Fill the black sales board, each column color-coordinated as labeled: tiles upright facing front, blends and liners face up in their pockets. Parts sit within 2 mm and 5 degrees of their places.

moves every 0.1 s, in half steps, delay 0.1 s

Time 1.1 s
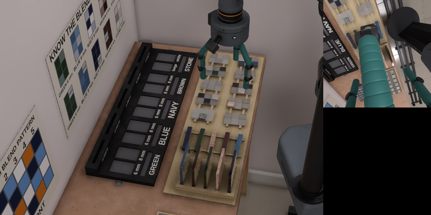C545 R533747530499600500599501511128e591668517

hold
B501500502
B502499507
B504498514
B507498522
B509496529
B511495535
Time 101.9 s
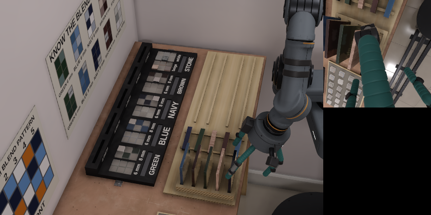C545 R542801491464593510568519571128e578690522

R500522500
R500514500
R500508500
hold
hold
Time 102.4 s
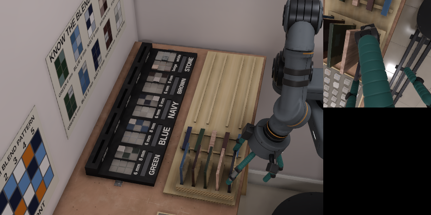C545 R543807491464593510568519571128e577692518

R500500500500500500484
hold
hold
hold
hold
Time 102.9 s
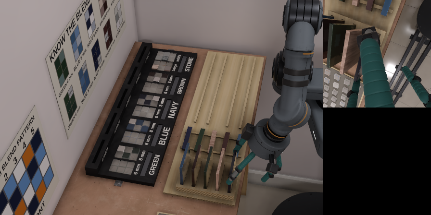C545 R543807491464593510568519571118e577692518

R500500500
R500500500500500500493
hold
R500500500500500500504
hold
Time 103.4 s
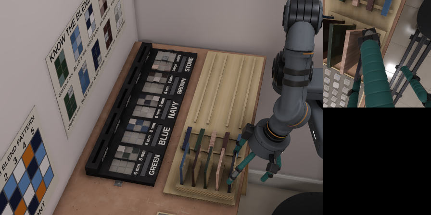C545 R543807491464593510568519571117e577692518

hold
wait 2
R500488500
R502472502
R502454511
R506444527
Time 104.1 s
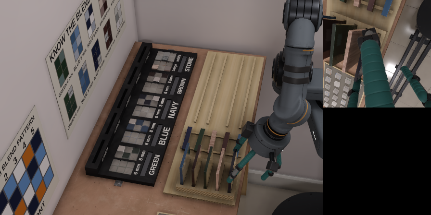C545 R543805491464593510568519571117e577691521

R517458561
R524480591
R524494605e528496602
R519500608e535500599
R499500607e537500587
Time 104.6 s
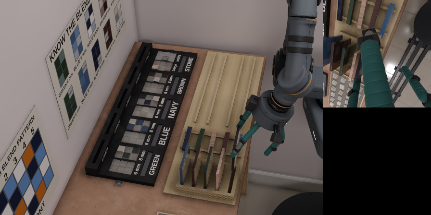C545 R547796509463592509567520572117e583687544

R470500597e535500572
R440500582e523504544
R420498570500500500500e506506523
R413498565e488508512
R409498564e474508508
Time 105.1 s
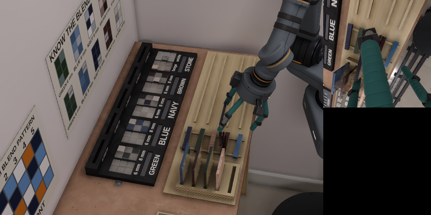C545 R536796534465593509568518571117e590688560

R409496562e467510507
R409496560502500502500
R409496560
R407496560
R409496560
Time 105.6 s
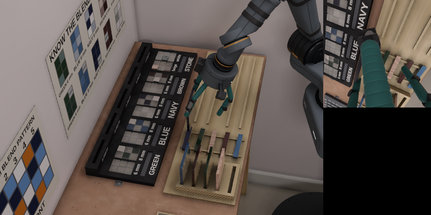C545 R512796551466593509567518572117e579690563

R407496562
R407498562
R407498560
R407498560
R406498558
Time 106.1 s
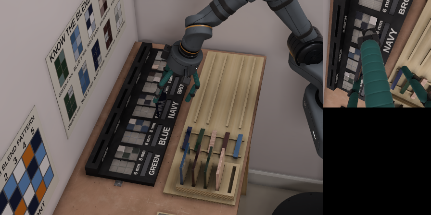C545 R487795568466593509567518572117e563696567

R402498553
R403500547
R416502533
R430504521
R448502510
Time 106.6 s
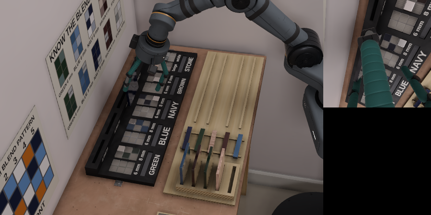C545 R462796583466593509567518572117e544708572

R467500505
R484498499
R494498497
hold
hold
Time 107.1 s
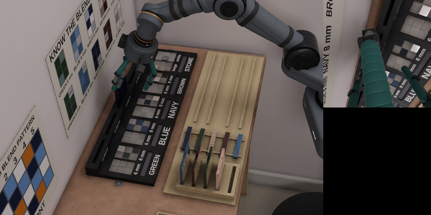C545 R454796585464593510567518572117e538713572

hold
R500502498500498500500
R498508498
R498510498
R500510498
